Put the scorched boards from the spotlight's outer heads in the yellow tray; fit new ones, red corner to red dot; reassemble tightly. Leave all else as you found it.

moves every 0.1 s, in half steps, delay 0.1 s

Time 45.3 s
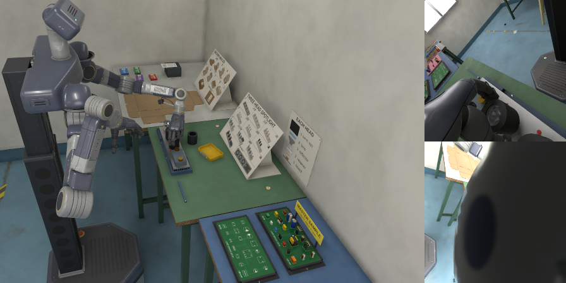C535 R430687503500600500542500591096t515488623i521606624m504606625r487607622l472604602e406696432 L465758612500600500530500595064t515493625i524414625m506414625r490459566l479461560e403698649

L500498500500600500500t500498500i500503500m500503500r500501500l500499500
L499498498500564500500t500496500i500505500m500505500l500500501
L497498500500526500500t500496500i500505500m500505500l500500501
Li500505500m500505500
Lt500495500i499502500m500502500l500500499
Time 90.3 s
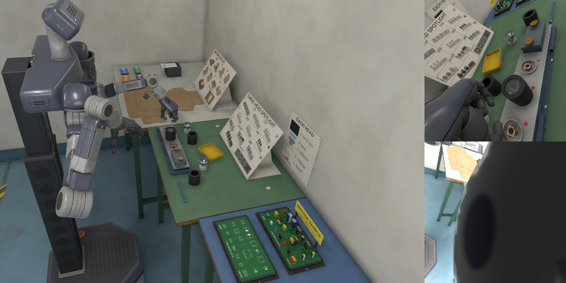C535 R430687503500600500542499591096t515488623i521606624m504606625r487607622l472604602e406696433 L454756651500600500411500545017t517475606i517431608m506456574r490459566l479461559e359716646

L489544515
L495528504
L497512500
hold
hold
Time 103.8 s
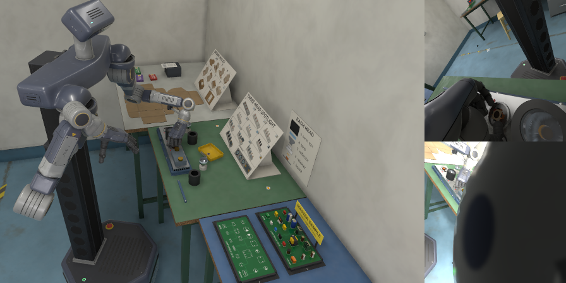C535 R428687485500600500576499565096t515488623i521606624m504606625r487607622l472604602e377696431 L466769612500600500547500588017t517475607i517431608m506456574r490460566l478461559e409714650

hold
Lt500495500i500504500
Li501505500
Li501505500
Li500504500
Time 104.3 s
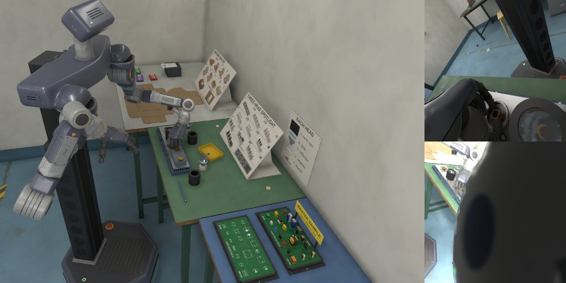C535 R428687485500600500576499565096t515488623i521606624m504606625r487607622l472604602e377696431 L466769612500600500547500588011t517471607i518435608m506456574r490460566l478461559e409714650

Lt500502499i500501499
Lt500499498i500503498m500500498r500500498l501500499
Lm500500497r500500497l501500497
Lt501497499i501504499m500500497r500500497
Lt500498499m500500497r500500497l500500497
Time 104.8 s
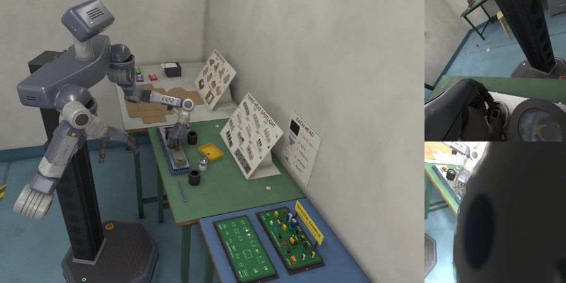C535 R428687485500600500576499565096t515488623i521606624m504606625r487607622l472604602e377696431 L466769612500600500547500588010t517471606i518436607m506456571r490460563l479461557e409714650

Lt500499500i500503500m500500497r500500497
Li500503499m500500497r500499498l500499498
Ll500499499
hold
L497498500
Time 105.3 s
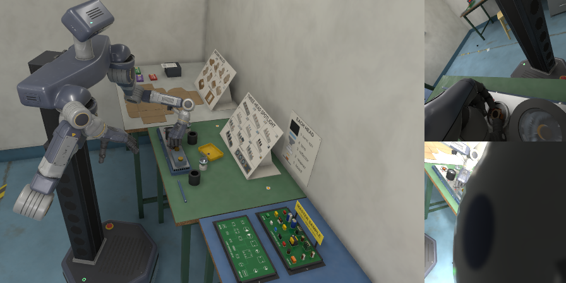C535 R428687485500600500576499565096t515488623i521606624m504606625r487607622l472604602e377696431 L466769612500600500547500588010t517471606i518436608m506456568r490459560l479460554e409714650

L498494501
L498490501
L500478500
L502466499500498500500
L510464499500490500500
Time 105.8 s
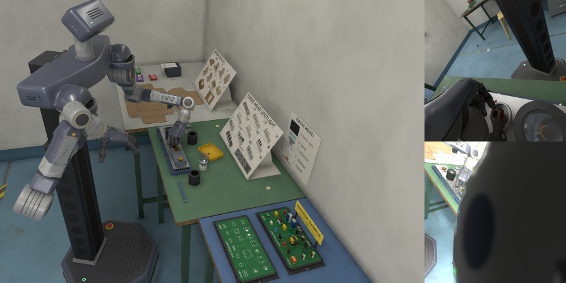C535 R428687485500600500576500565096t515488623i521606624m504606625r487607622l472604602e377696431 L466765612500600500547500588010t518471607i518436608m506456568r490459560l479460554e409713651

L520470502500482500500
L534476503500472500500
L544480502500464500500
L551486501500460500500e513500500
L552490503500458500500
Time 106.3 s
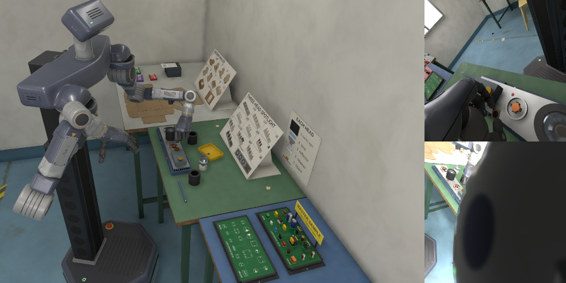C535 R428687485500600500576499565096t515488623i521606624m504606625r487607622l472604602e377696431 L477758613499600500520500598010t518471607i518436608m506456568r490459560l479460554e412713651

L552494503499456498500
L552496503500456497500
L552498503502458499500t499499499
L552500503500458500500i501504499
L554504501500456500500t500498498i501504498m500500499r499499499
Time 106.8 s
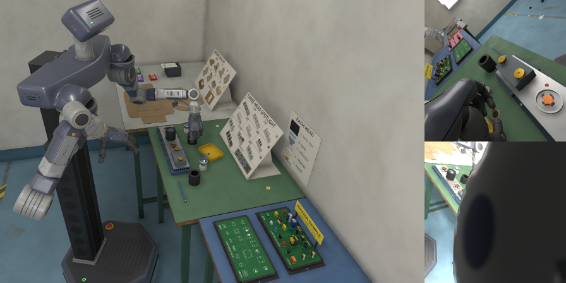C535 R428687485500600500576499565096t515488623i521606624m504606625r487607622l472604602e377696431 L492758613499600500479500598010t517471607i518436608m506456568r490459560l479460554e416715649

L552506500502456499500i501505498m500499498l500500499e509506492
L551508501500458497500t500497498m500499498r500499498l500499498e508506494
L551510504500458497500m500500497r500499498
L552516503502458499500m500500497r500499498l500499498
L551522501502458499500r500499498
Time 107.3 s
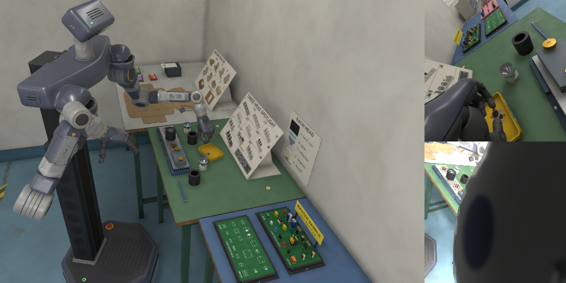C535 R428687485500600500576499565096t515488623i521606624m504606625r487607622l472604602e377696431 L507761614499600500441500581010t518471606i518436608m506456564r490458558l478459552e419717646

L543530501502464499500
L531536502500474497500
L517536501500486497500
L504534499502494499500
L500520500t499498499
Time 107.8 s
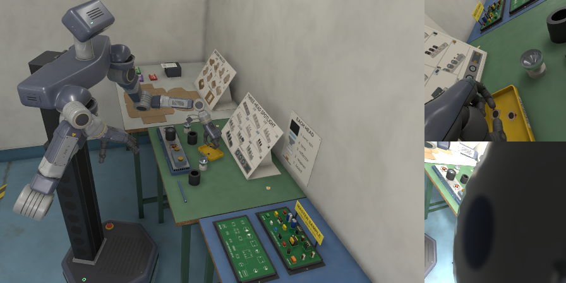C535 R428687485500600500576499565096t515488623i521606624m504606625r487607622l472604602e377696431 L515770614500600500425500566011t518471606i518436608m506455563r490457557l478458551e421720641

L497506500500500500500t499499499i501503498m500500501r500500501
Lt499500499m500500503r500501502l501501502
Li500503499r500501502
L501500502t499499499m500500503r500501502l501501502
L513506510
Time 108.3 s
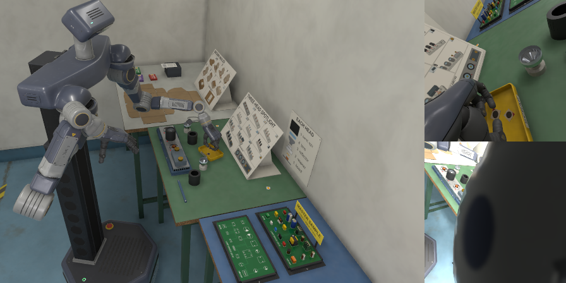C535 R428687485500600500576499565096t515488623i521606624m504606625r487607622l472604602e377696431 L515771614499600500425500566011t517472606i518436608m506456566r490458559l479459553e422720641

L527512516
L523520512
L512524508e514494501
L503526503e506498498
L498524501i500502499r500500501l500500501e502502496
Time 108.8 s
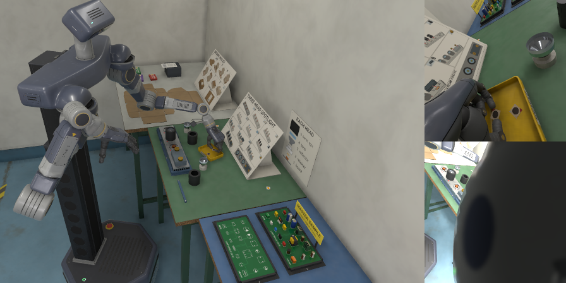C535 R428687485500600500576499565096t515488623i521606624m504606625r487607622l472604602e377696431 L520777617499600500425499566011t517472607i518436608m506456567r490459560l479460554e427718641

L497514500t500499500i500501500r500500501l500500501
Lt500501500i500499500r500500499l500500499
Lt500503500i500498500r500500499l500500499
L498502501t500504501i500496500
Lt500503500
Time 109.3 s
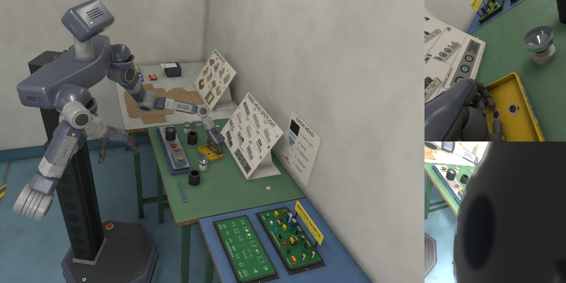C535 R428687485500600500576499565096t515488623i521606624m504606625r487607622l472604602e377696431 L520779617500600500425500566015t517474607i518434608m506456567r490459559l478460554e427718641

hold
hold
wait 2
L498482501
L498460501
L498444504500496500500i500499500m500500502r500500502l500500502
